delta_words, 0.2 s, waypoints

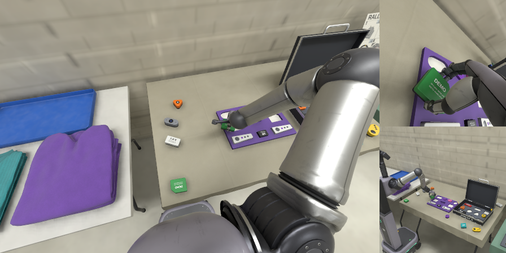R 194 599 398, 0 100 0, 29 0 96, 49, tips 13 8 105, 20 69 105, 5 69 105, -8 35 47. Base. Head -14 57. Camera 662, 0 84 54, 100 0 0

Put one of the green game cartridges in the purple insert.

R right 27 down 2 away 13 ccw 20 close 15t502519498i499491499m500492498r500500500 B500500500
